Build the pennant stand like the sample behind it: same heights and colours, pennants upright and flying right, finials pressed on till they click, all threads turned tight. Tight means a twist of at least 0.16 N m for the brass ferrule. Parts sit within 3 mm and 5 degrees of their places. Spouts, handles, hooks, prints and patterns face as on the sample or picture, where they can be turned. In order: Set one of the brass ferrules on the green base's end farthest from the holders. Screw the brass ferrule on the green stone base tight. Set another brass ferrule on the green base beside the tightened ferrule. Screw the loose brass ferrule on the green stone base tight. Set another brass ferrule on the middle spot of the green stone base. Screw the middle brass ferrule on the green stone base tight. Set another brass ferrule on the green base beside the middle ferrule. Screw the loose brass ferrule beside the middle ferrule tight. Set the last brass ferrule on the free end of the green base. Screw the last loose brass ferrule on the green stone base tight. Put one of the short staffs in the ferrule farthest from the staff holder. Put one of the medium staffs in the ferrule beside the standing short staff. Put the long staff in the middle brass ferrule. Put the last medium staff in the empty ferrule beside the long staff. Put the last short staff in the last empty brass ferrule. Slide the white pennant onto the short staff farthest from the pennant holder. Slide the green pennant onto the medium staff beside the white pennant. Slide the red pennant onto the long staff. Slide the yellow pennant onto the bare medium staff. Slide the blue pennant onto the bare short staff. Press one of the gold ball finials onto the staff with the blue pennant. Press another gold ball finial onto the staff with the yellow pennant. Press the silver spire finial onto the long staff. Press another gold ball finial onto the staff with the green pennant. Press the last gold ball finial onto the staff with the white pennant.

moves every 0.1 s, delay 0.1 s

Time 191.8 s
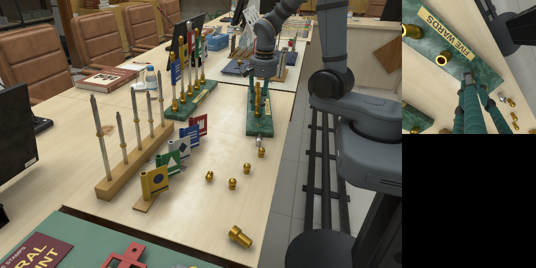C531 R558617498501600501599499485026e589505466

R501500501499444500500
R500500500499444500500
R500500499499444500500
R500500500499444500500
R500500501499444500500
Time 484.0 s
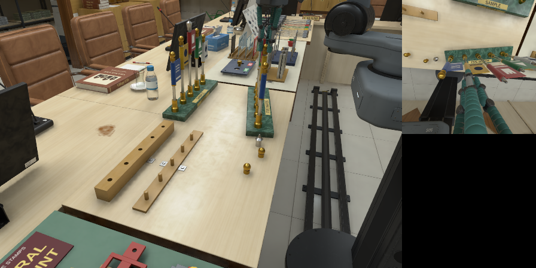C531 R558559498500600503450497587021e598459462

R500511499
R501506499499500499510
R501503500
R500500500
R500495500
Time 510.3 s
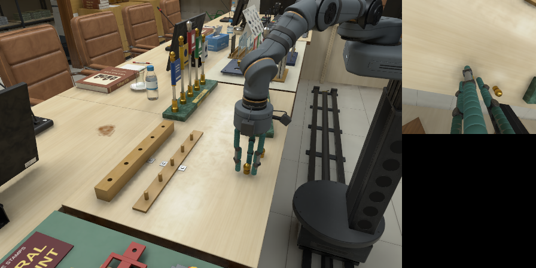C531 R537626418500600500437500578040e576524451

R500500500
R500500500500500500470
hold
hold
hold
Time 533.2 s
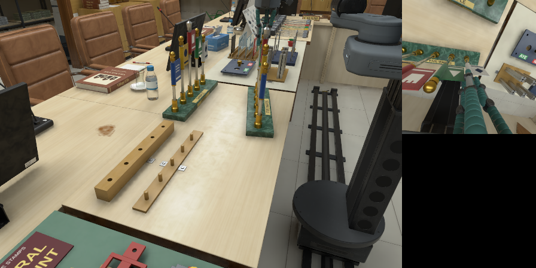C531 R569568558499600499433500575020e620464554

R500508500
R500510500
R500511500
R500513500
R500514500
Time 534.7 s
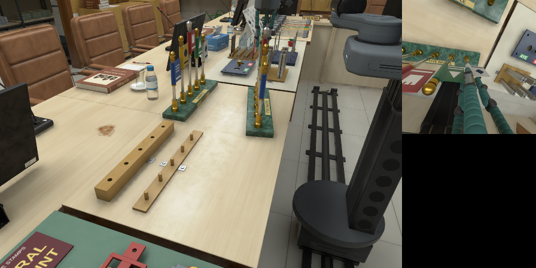C531 R568569558499600499433500574026e619464554

hold
hold
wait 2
R500500498
R500500497
R499500496
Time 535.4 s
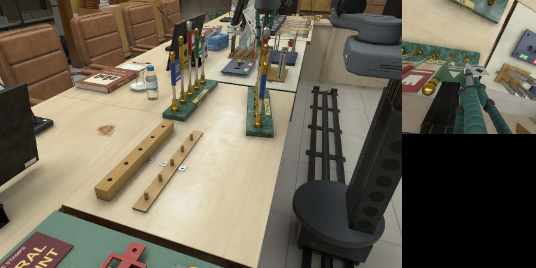C531 R569569558499600499433500575021e619464554

R499500495
R499499495
R500500500
hold
hold
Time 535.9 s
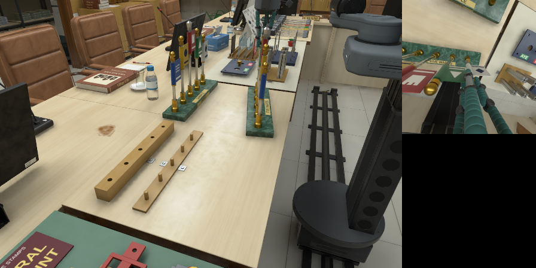C531 R569569557499600499433500575021e619464554

hold
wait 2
R500500501
R501500503
R501500504
R501500503500500500510
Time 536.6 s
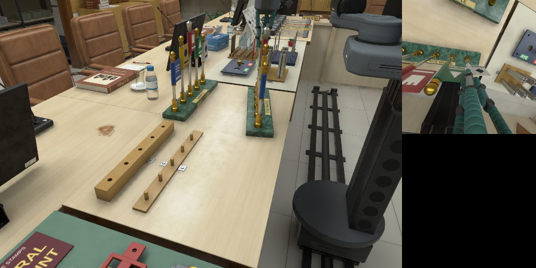C531 R569569558499600499433500574021e619464554

R500500502
hold
hold
hold
hold
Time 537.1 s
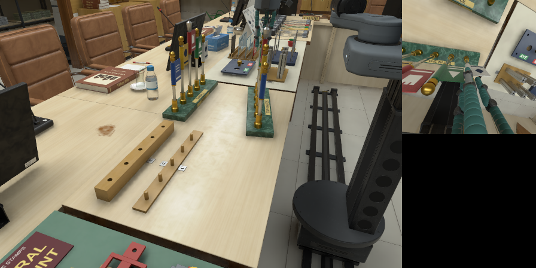C531 R569569559499600499433500574032e619464554

hold
R500490500
R500479499500500500528
R499466495500502500500
R499457488500504500500
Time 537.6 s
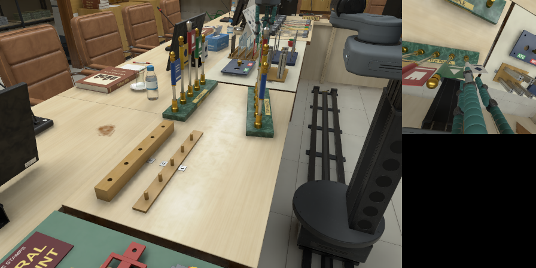C531 R569561558499600499434500575039e623462553

R497452481500505500500
R496452476500507500500
R495453474500508499500
R495457475500507499500
R496466480500505499500
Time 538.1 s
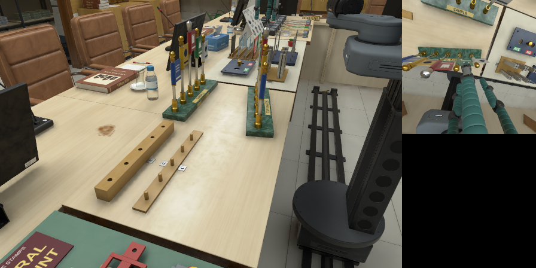C531 R567536546498600499443499582059e627460548

R498477486500504499500
R499487493
R499495497500501500500
hold
R500500500
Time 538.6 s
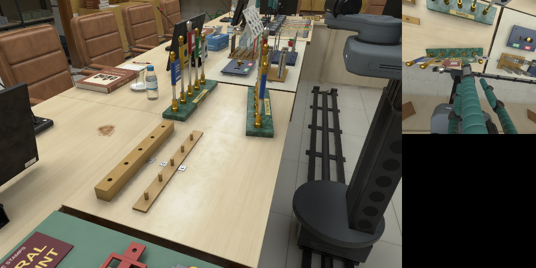C531 R566529542498600499446499584059e626460546

hold
hold
hold
hold
hold
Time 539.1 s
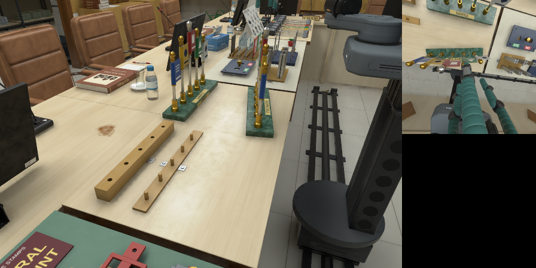C531 R566529542498600499446500584059e626460546

hold
hold
hold
hold
hold
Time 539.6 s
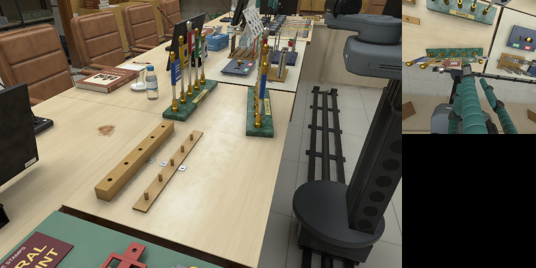C531 R566529542498600499446500584059e626460546

done
